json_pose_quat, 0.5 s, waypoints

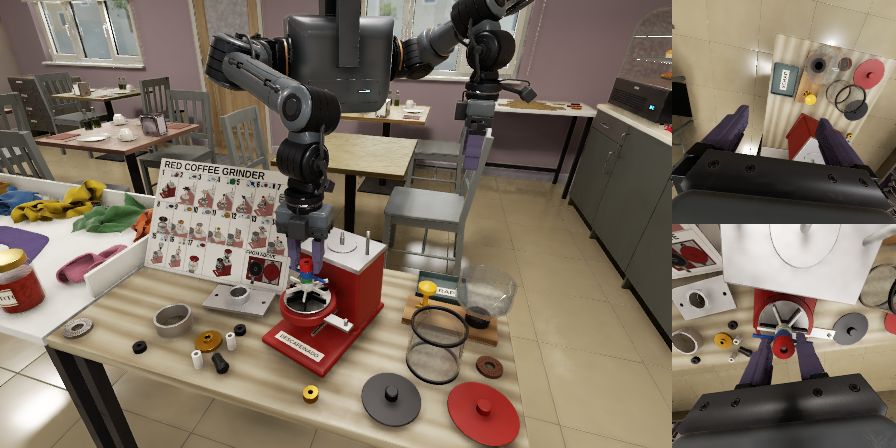R 637 -210 952, 0 0 -100, 47 88 0, 35. L 540 169 1113, 0 0 -100, 87 -50 0, 94. Base. Camera 1210 -287 1344, -86 20 -47, 22 97 1
{"right": {"position": [0.637, -0.210, 0.952], "rotation": [0.001, 0.240, 0.971, 0.001], "gripper": 0.035}, "left": {"position": [0.540, 0.169, 1.113], "rotation": [0.002, -0.866, -0.500, 0.001], "gripper": 0.094}, "base": [0.000, 0.000, 0.000]}

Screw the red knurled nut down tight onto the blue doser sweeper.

{"right": {"position": [0.637, -0.210, 0.951], "rotation": [0.001, -0.028, 1.000, 0.001]}}
